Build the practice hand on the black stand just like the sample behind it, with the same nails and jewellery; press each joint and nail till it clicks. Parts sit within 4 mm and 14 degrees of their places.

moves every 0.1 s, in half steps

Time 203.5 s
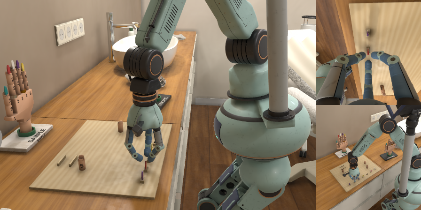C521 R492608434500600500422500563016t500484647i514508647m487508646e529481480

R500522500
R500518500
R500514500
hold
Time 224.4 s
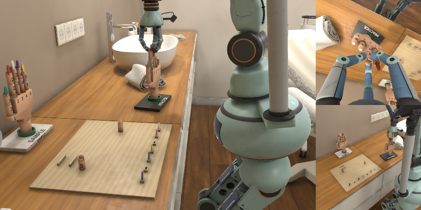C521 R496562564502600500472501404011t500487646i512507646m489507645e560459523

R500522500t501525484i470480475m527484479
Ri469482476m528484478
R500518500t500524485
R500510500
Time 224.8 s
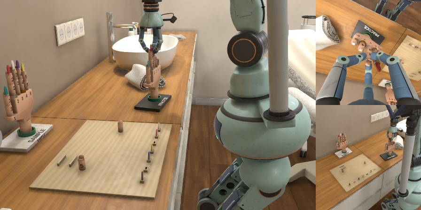C521 R496562564502600500472501404011t500487645i512508646m489507645e560459523

R500502500
R500498500
R500496500
R500494500t500522487i472483478m526485480
Rt500519490i476485483m522487485
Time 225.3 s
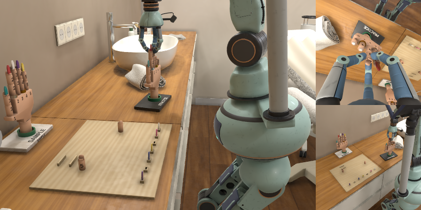C521 R496561564502600500472501404011t500487646i512508646m489506645e560459523

R500496500t500521488i473484480m525486482
Rt500524486i471483477m527484479
Rt500525484i469482475m529484477
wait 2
Rt500513493i483490490m516491490
Rt500500501i499500500m500499500
Rt500498500i502501500m498501500
Rt500496500i503502500m497502500
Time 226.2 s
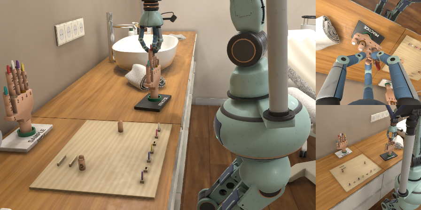C521 R496561564502600500472501404016t500484647i514509647m487508646e561459523

Rt500494499i505503499m495503500
Rt500493499i505503499m494504500
Rt500496500i504502500
hold
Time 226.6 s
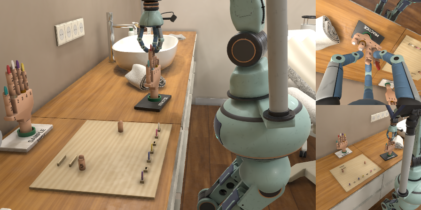C521 R496561564502600500472501404029t500478646i519512646m481511646e561459523

Rm499500501
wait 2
R500492500
R499480498
R501466493500504500500
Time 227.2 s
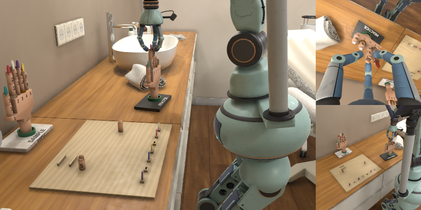C521 R496559564502600500472501404029t500478646i519512646m480511647e561459522

R503458481500510500500t500504500i496497500m505497499
R503460462501520502500
R504474442501534502500t500504500m505498500
R506500422499548503500t500502499i496498499m503498499
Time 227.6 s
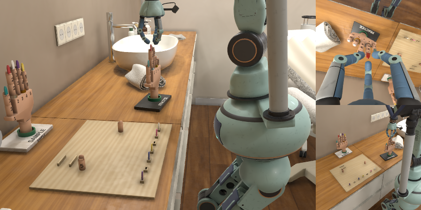C521 R497551556501600501457501410020t500482646i516509646m485508646e569458518

R507530408498560501500t500512495i485492492m515492492
R508554406498572501500t500504499i495497498m505497498
R508572406498582501500t500510496i488493493m513493493
R506580411498584501500t500498502i501501502m499501502
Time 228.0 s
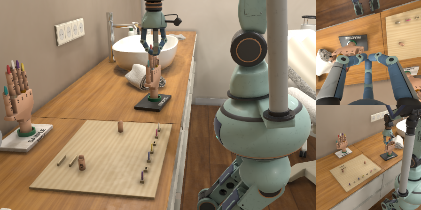C521 R498562536500600501417501444002t500489644i507504642m493504642e573457519

R506582415498586501500t500495503i506504504m493504504
R506586417496588502500m492505504
R508588421496584502500
R507588423498578501500
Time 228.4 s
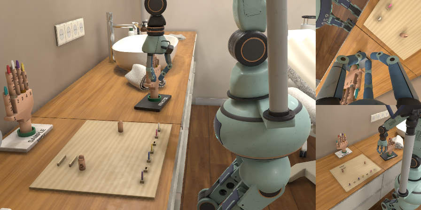C521 R500580518500600501400500505014t500485646i513508646m487507646e563458520

R505590424498574501500
R505582430496562502500
R505572439496550502500i501500500
R506558452498536501500
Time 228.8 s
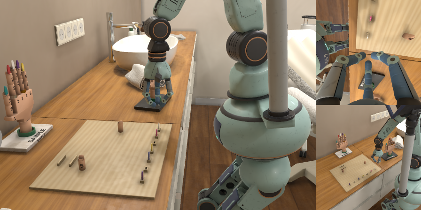C521 R501598503500600501414500551015t500484647i513508646m486508646e547463516

R504546464498524501500
R503530477498514501500
R502516488498506501500
R500506494
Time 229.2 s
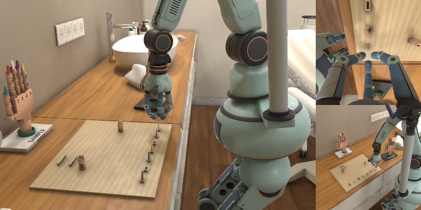C521 R501605497500600501421500561016t500484647i514508646m486508646e540466512

R499502498
hold
hold
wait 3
R499502498
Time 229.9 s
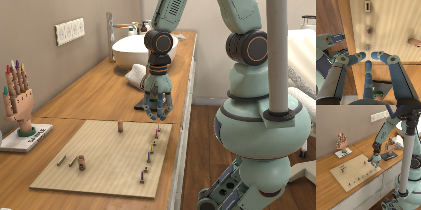C521 R501605497500600500421500561016t500484647i514508646m486508646e540466512

R501504497
R501508497
R500514496
R500520496
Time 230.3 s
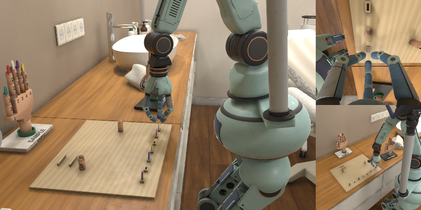C521 R501607496500600500421500561016t500484647i514508646m486508646e538467511

R501522497500498500500
R500518500
R500512500
hold
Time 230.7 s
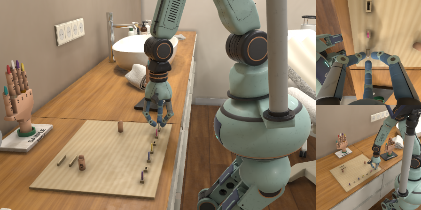C521 R501611496500600500420500561016t500484647i514508646m486508646e534469510

R500502500
hold
Rt500505500i496498500m504498500
hold
Rt500505500i496498500m504498500
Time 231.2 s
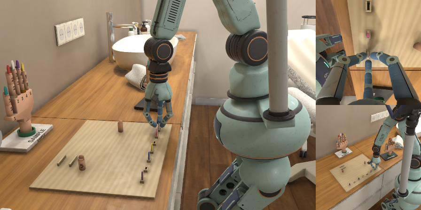C521 R501611496500600500420500561010t500488647i512507647m488507646e534469510

Rt500505500i496498500m504498500
Rt500505500i496498500m504498500
Rt500503500i496497500m504498500
Rt500500499i500500499m504497500
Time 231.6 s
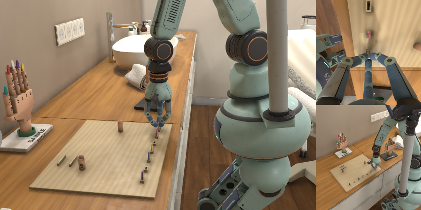C521 R501611496500600500420500561003t500492647i509506647m492505647e534469510

Rt500503498i498498498m501499499
Rt500507497i494496496m505497497
Rt500508497i491494496m506497496
Rt500506497i493495496m505497497
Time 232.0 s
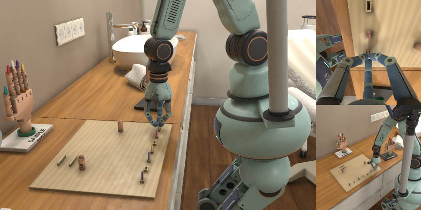C521 R501611496500600500420500561001t500493647i508506647m494504646e534469510

hold
hold
R500496500
R500490500
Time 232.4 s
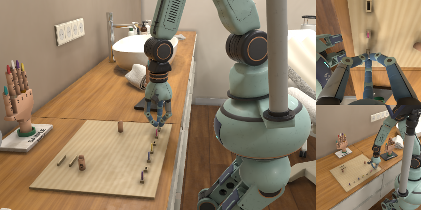C521 R501611496500600500420500561000t500492647i508506647m494504646e534469510

R500478504
R498466512
R499448524500502500500
R498434538500504500500
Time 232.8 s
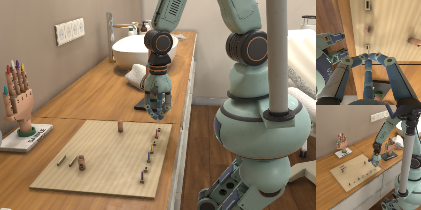C521 R501605497500600500421500561000t500492647i508506647m494504646e542465513

R496424552500504500500
R496418562500504500500t500507497i493493496m505497497
R497416571502506499500i492493495m506497496
R496418573502508499500m507497496
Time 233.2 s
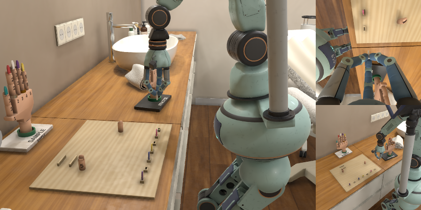C521 R501585512499600499423500564000t500493647i508506647m494503646e560459519

R494420574502508499500
R493422577501508497500i492492495m506497497
R493422581501508497500
R494424583502508499500
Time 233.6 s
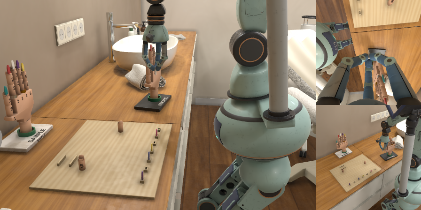C521 R499568528500600499427501568000t500493647i508505647m495504646e572457519

R495428582504508498500
R495430587504508498500
R493438586502506499500
R493446586502506499500
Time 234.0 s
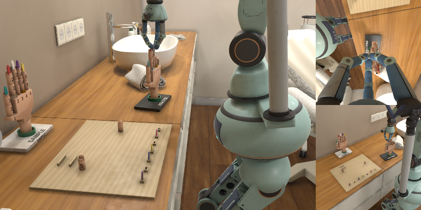C521 R499552547499600499431500572000t500493647i508505647m495504646e574457517

R494464578
R495480570504504498500
R496496554
R497506538502502499500
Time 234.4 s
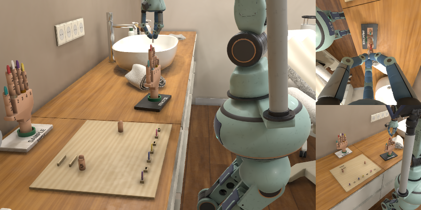C521 R498547562500600500433500574000t500493647i508505647m495504646e568458518

R499508522
R498508512
R500506504
Rt501508496m505496497
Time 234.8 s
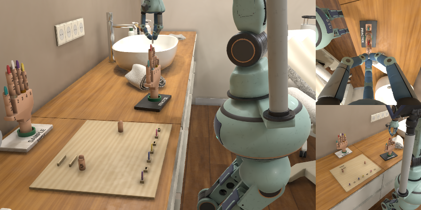C521 R497548565500600500433500575000t500493647i508505647m495504646e566458520

hold
hold
hold
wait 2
R501498502500504500500
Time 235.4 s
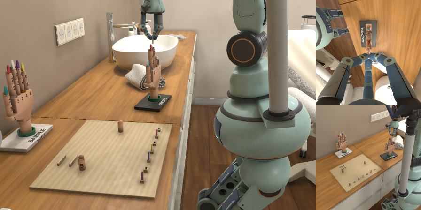C521 R497549565500600500433500575000t500493647i508505647m494503646e566458520

R502498506500510500500
R503498507500514500500
R504500509500516500500
R504502509500516500500
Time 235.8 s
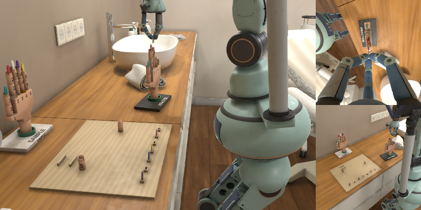C521 R498548567500600500442500582000t500493647i508505647m494503646e566458520

R503504507500512500500
R502504504500506500500
Rt501508496m504497497
hold
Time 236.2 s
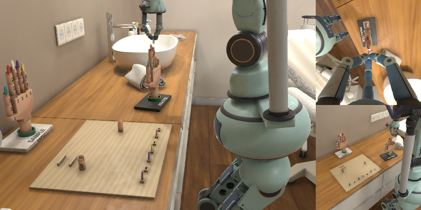C521 R498549567500600500446500584000t500493647i508505647m494503646e566458520

hold
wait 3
R501500497
R501502497503500501500
R500504496505500502500
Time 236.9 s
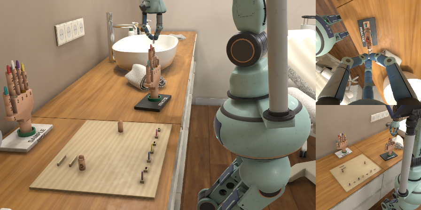C521 R499549567500600501445499584000t500493647i508505647m494503646e566458520

R500504494505500502500
R499504492506500504500
R499504492506500504500
R499506492505500502500t501508496m504498498
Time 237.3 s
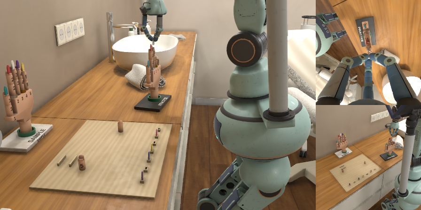C521 R498550566497600505446494584000t500493647i508505647m494503646e569458518

R500510494503500503500
R499512498
R500512500
R500512500502500499500
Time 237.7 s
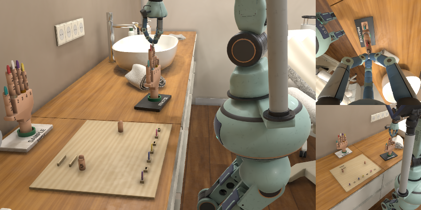C521 R498552565496600507446492584000t500493647i508505647m494504646e569458518

R499508498
R500504500
hold
hold
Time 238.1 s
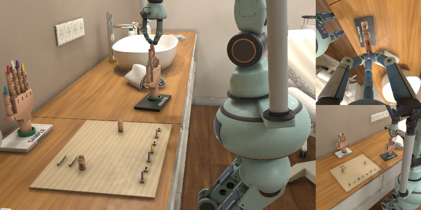C521 R498553565496600508446491583000t500493647i508505647m494504646e569458518

hold
Rt500504498i496496497m502499499
Rt500501500i499500500m501500500
Rt500498500i502501500m498501500
Rt500496500i504502500m496502500
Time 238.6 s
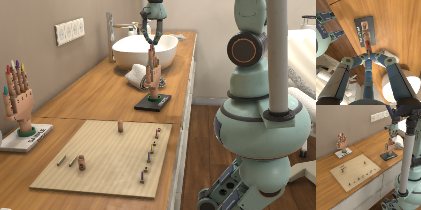C521 R498553565496600508446491584002t500492647i509507647m494504646e569458518

Rt500491500i507503500m492504500
Rt500492499i506503499
Rt500495500i502501500m496502501
Rt500499500i500499500
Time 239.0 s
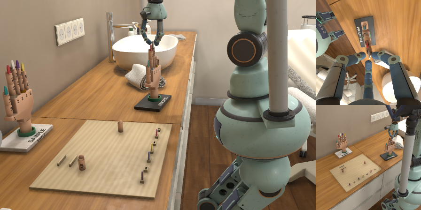C521 R498554565496600508446492584017t500483647i515509646m487508646e569458518

R499494498497500499500
R499482498
R497474499494500496500
R492474497489502494500
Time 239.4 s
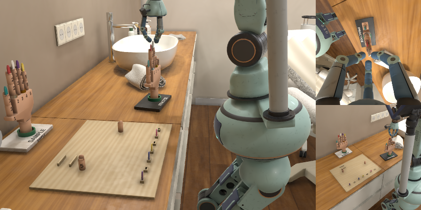C521 R498550564498600505445494584016t500484647i514508647m487508647e569458518

R492482497490502496500
R496492500495500498500
hold
hold
